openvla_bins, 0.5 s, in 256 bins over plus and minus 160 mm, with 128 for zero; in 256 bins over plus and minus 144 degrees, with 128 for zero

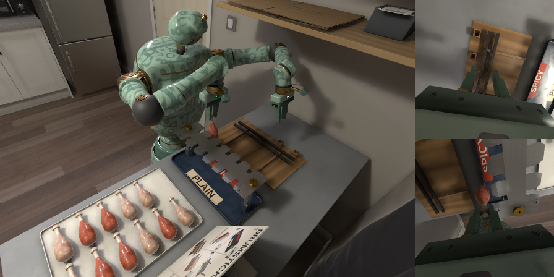R 17 -96 876, -6 73 68, -76 41 -50, 21. L 333 -93 947, 11 85 52, -76 41 -51, 36. Base. Camera 754, 6 -73 -68

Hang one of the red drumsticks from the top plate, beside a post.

123 149 143 128 128 128 39 128 128 128 128 128 128 84 128 128 128
